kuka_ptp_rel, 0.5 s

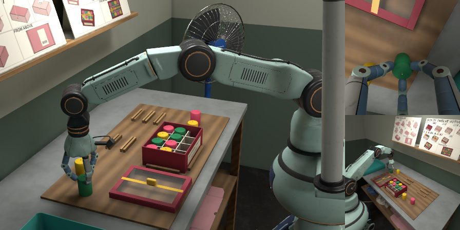R joints -27 60 46 -4 67 -52, 590 308 72, 0 0 -100, 18 98 0, 37, tips 0 -27 146, 23 13 146, -23 13 146. Torso joints 270. Base. Camera -11 1183 776, 31 -85 -44, -94 -34 0

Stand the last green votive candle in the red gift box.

PTP_REL {A1 -0.03, A2 -5.34, A3 2.70, A4 0.07, A5 2.65, A6 0.35}
GRIP(21.5)
